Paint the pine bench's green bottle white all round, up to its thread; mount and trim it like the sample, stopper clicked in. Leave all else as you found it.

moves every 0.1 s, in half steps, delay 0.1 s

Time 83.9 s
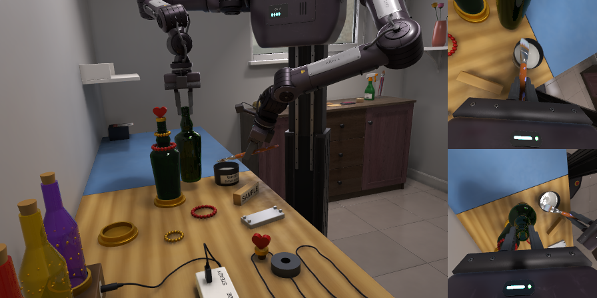C516 R467547514500600500600500505026e437453576 L514585509460586530525479594010e606502455

L445512430505486522500
L428512441502492519500
R501496503 L426528465501496512500
L437544483499498506500
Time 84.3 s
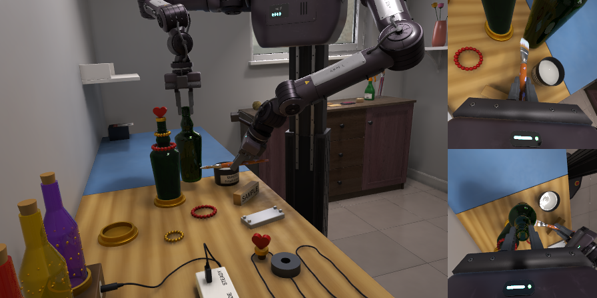C516 R467547514500600500600500505026e438453576 L501589494445579529520479596010e607503455

L464548505
L489542519
L501524527
L503504526
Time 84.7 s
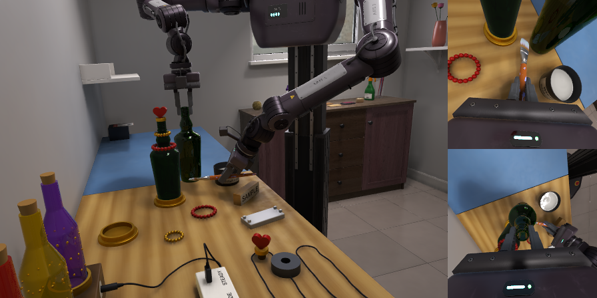C516 R467547515500600500600500505026e438453576 L493599496444578528520480596010e597507461

L502484514
L502466505
L502458501502502501500
L504458502
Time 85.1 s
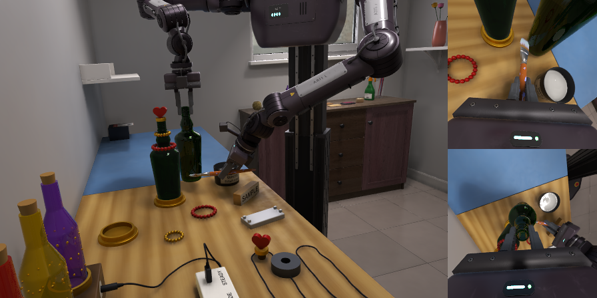C516 R467547515500600502600500505026e437453576 L493594498444578527519480596010e598507461

L503458499
L503458499
L504458502
L504460500
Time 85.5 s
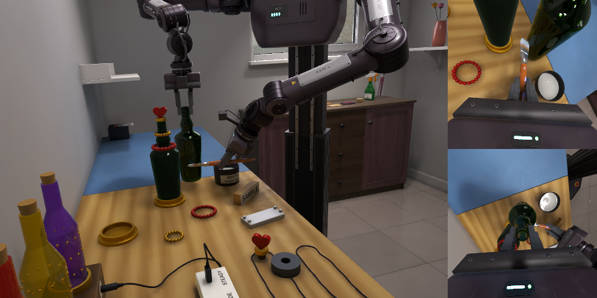C516 R467547515500600501600500505026e437453576 L493585498444578528520480596010e600504457

L503460499
L502458501
L502458501
L504460500
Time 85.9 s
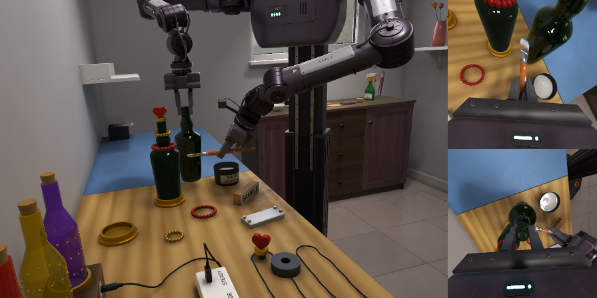C516 R467547515500600501600500505026e437453576 L493577497444578527519480596010e601501455

L504460500
L504458500
L504460502
R504496500497498501500 L502464501
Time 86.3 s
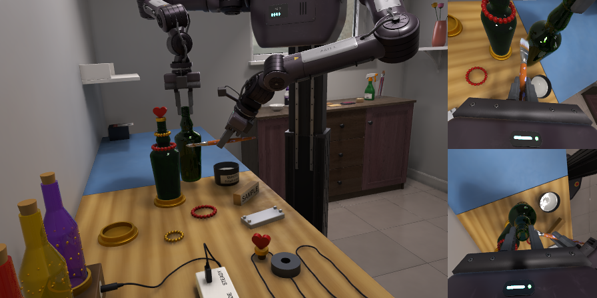C516 R467547515500600501600500505026e437453576 L494568496444578528519480596010e602498452

R504496500497480501500 L501476503
R504496500498464499500 L501492503
R503496499498474499500 L502514505
R503496499498490499500 L505532504
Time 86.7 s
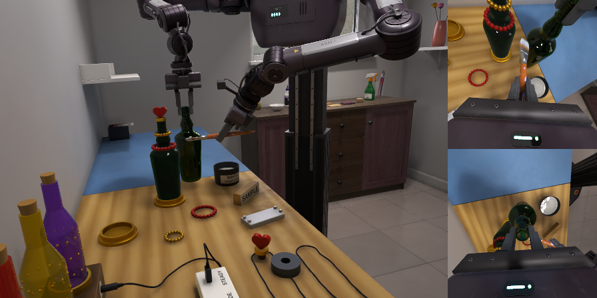C516 R467547515500600501598500521026e437453576 L493564496443577528520480596010e602496451

L504540506
L502538505
L502538505
L504540506
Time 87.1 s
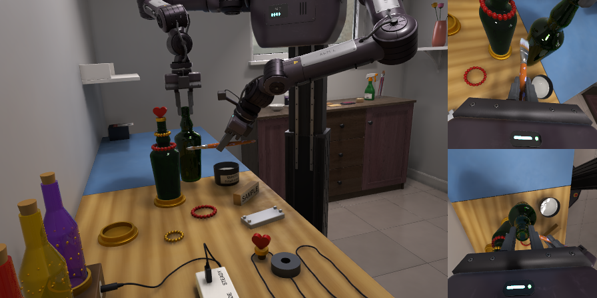C516 R467547515500600501597500523026e437453576 L493573497444578528520480596010e602499453

L502540505
L502538505
R504494500 L504538506
L503538504
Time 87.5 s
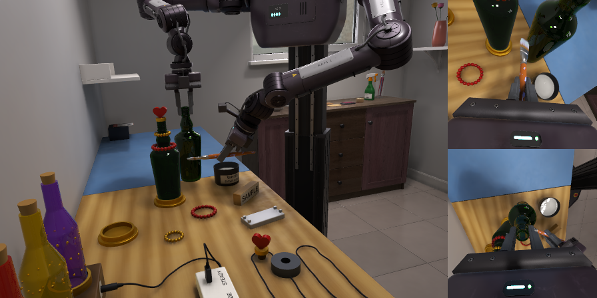C516 R467547515500600501597500523026e437453576 L493582498444578528520480596010e601502455

L503538504
L503538504
L503538504
L503536504
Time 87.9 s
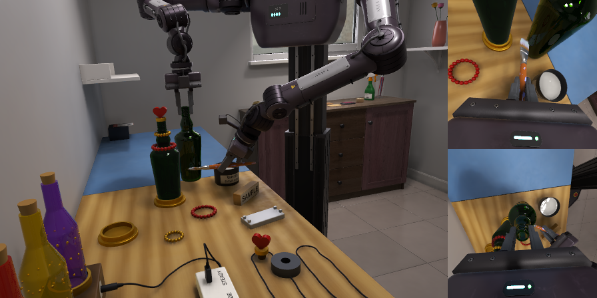C516 R467547514500600501597500523026e437453576 L493591498444578528520480596010e599505458

L505538504
R504496500497496501500 L503536504
R504496502497480501500 L503520504
R504496502498464499500 L504502502
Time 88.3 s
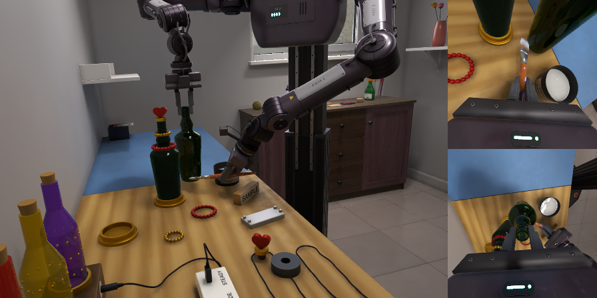C516 R467547515500600500597500526026e438453576 L493599499444578528520480596010e597508462

R504496500498474499500 L503482499
L503466499
L504458497
L504458497
